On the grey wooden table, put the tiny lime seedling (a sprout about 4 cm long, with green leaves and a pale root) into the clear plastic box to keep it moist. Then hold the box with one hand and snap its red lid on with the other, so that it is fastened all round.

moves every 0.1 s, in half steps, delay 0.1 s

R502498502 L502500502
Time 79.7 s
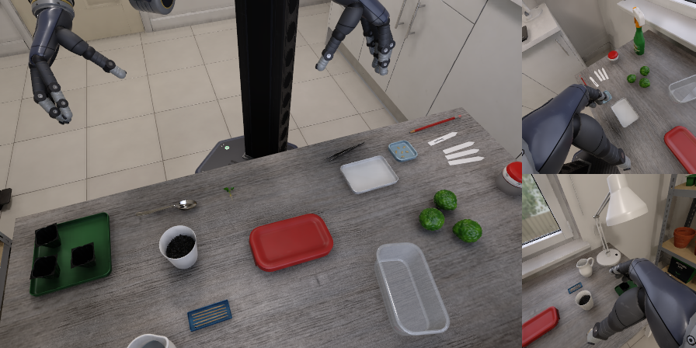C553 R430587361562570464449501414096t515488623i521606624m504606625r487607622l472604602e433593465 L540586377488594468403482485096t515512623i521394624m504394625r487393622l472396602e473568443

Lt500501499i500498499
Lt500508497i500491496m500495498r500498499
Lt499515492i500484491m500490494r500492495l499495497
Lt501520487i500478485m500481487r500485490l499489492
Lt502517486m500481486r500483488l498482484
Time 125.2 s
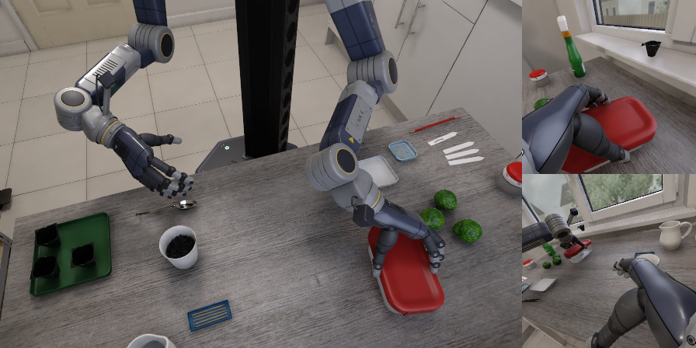C553 R458634363581555521532489406096t515480619i521614620m504614621r488615617l472612596e429618450 L564645309516585450401516497089t516505625i521405626m503397625r487398621l472394601e561612405

Lt500502500i500498500m500498500r500498500l500498499
Lt500502500i500497501m500497500r500497500l500496498
Lt500502499i499499501m500496499r500497500l500495497
Lt499510495i500485494m500490494r500491497l501494495
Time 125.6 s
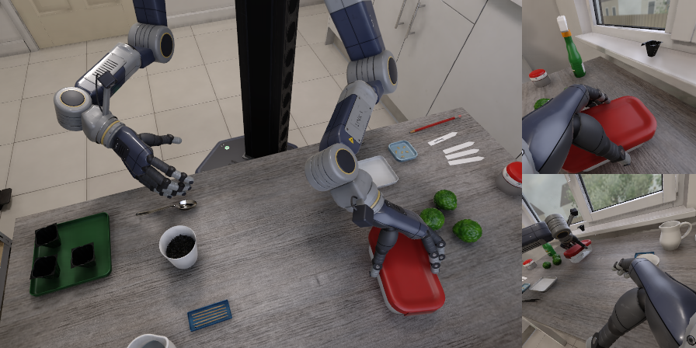C553 R458634363581555521532489406096t515480619i521614620m504614621r488615617l472612596e429618450 L564645309516585449401516497095t516508624i522402627m503393625r487395621l472391599e561612405

Lt499514493i499484493m501490493r500489495l500492493
L500500502t499511494i499481491m501492495l500495496
Lt499504498i500486492m501499500r500497498l500499500
Li501492496m500502502l500504503
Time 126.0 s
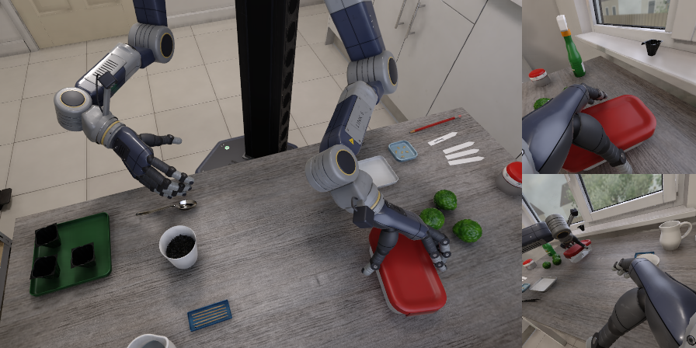C553 R458634363581555521532489406096t515480619i521614620m504614621r488615617l472612596e429618450 L565645309516585450401516497096t515521618i520388621m504383619r487384617l472384593e561612405

Lt500499500i501497498l500504503
Ll500502502
hold
hold
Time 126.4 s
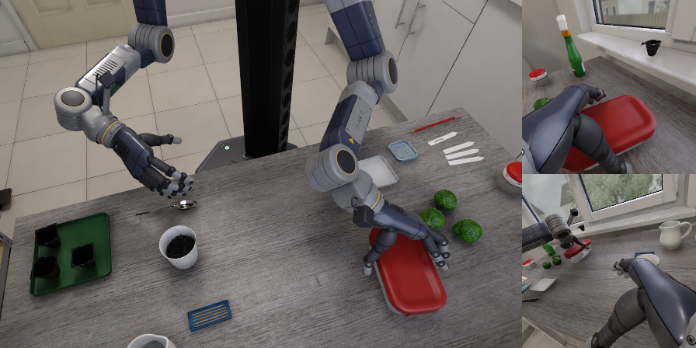C553 R458634363581555521532489406096t515480619i521614620m504614621r488615617l472612596e429618450 L564645309516585450401516497096t515520619i521387621m504385621r487385617l472387596e561612405

hold
hold
L499496504
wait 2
L500496502
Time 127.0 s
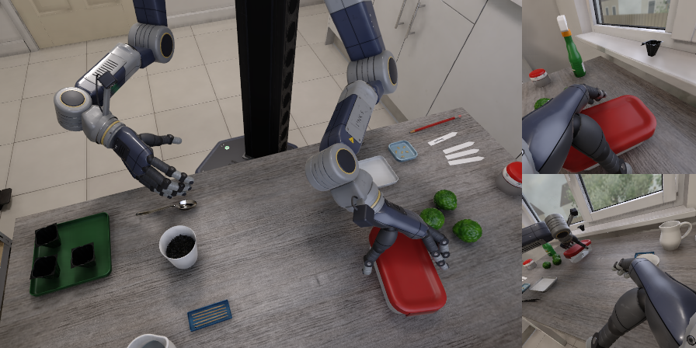C553 R458634363581555521532489406096t515480619i521614620m504614621r488615617l472612596e429618450 L564645309516585450401516497096t515520619i521387621m504385621r487385617l472388597e561612405

L500484502e509492491
L498470502e523482485
L499460504e523482485
L499452508
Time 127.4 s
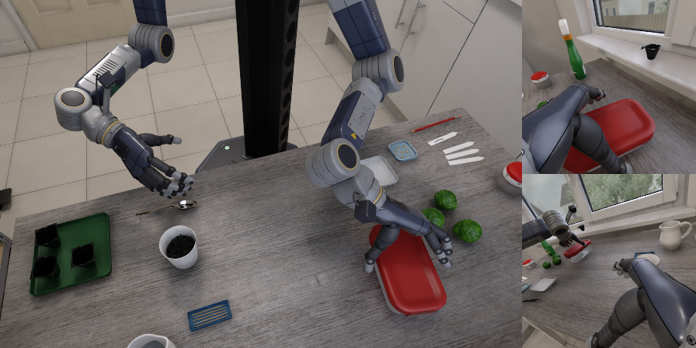C553 R458634363581555521532489406096t515480619i521614620m504614621r488615617l472612596e429618450 L564641309516585449401516497096t515520619i521387621m504385621r487385617l472388597e564610404

L492444525
L487438546
L480438562
L479440568
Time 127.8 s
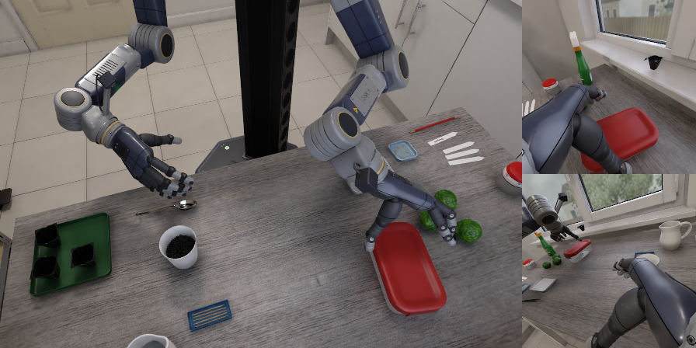C553 R458634363581555521532489406096t515480619i521614620m504614621r488615617l472612596e429618450 L562629315515585449401516497096t515520619i521387621m504385621r487385617l472388597e566609405

L480444566e492512525
L483450560e489512519
L487462545
L491474531
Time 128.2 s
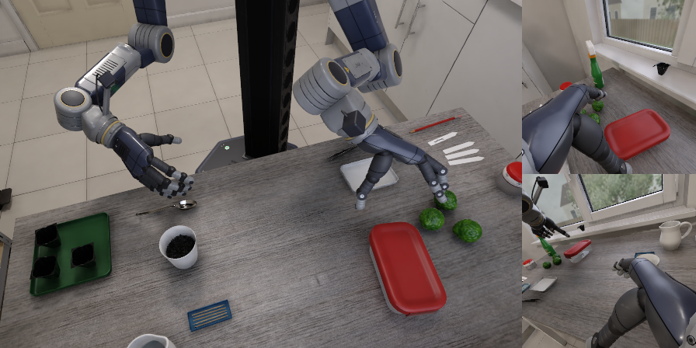C553 R458634363581555521532489406096t515480619i521614620m504614621r488615617l472612596e429618450 L558617329515585449401516497096t515520619i521387621m504385621r487385617l472388597e565611411

L495486517
hold
hold
hold
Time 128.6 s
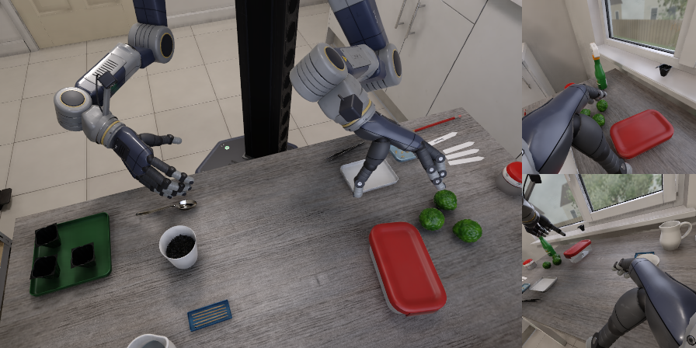C553 R458634363581555521532489406096t515480619i521614620m504614621r488615617l472612596e429618450 L557615331516585450401516497096t515520619i521387621m504385621r487385617l472388597e565612411

hold
hold
hold
hold
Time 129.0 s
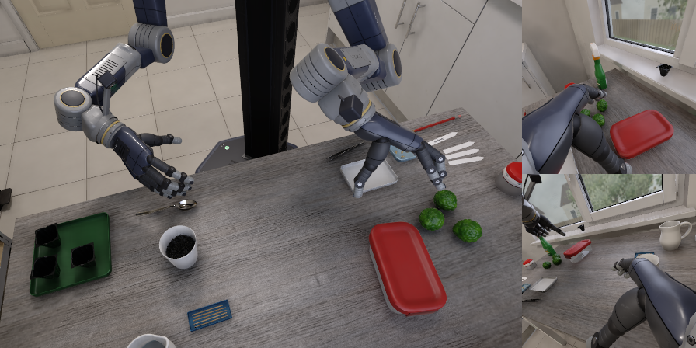C553 R458634363581555521532489406096t515480619i521614620m504614621r488615617l472612596e429618450 L557615331516585450401516497096t515520619i521387621m504385621r487385617l472388597e565612411

hold
hold
hold
hold
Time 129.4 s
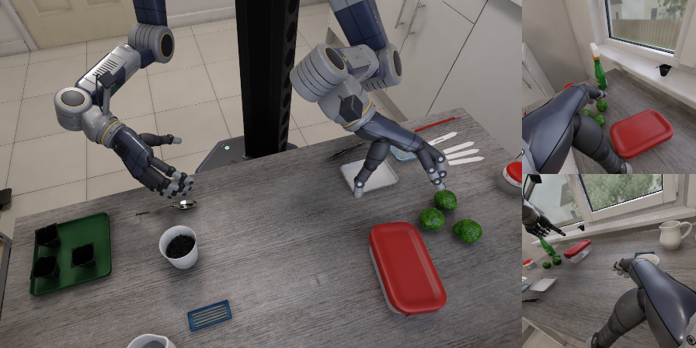C553 R458634363581555521532489406096t515480619i521614620m504614621r488615617l472612596e429618450 L557615331516585450401516497096t515520619i521387621m504385621r487385617l472388597e565612411

done
